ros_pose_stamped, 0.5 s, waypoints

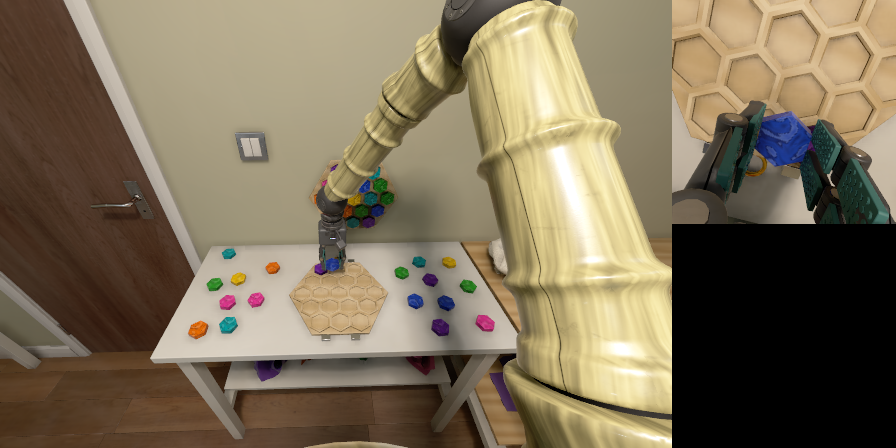R 722 -144 73, 0 0 -100, 17 99 0, 43. Base. Head -13 36. Camera 136 -21 662, 79 -18 -59, -22 -97 0
pose: {position: {x: 0.7223, y: -0.1436, z: 0.0726}, orientation: {x: -0.084, y: -0.996, z: -0.002, w: 0.001}}
gripper: {position: 0.0433}
base: {forward: 0.0000, left: 0.0000, turn_left: 0.000}
head: {pan: -0.227, tilt: 0.634}

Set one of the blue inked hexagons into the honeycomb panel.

pose: {position: {x: 0.7349, y: -0.1650, z: 0.0642}, orientation: {x: -0.099, y: -0.995, z: -0.002, w: -0.001}}
gripper: {position: 0.0355}
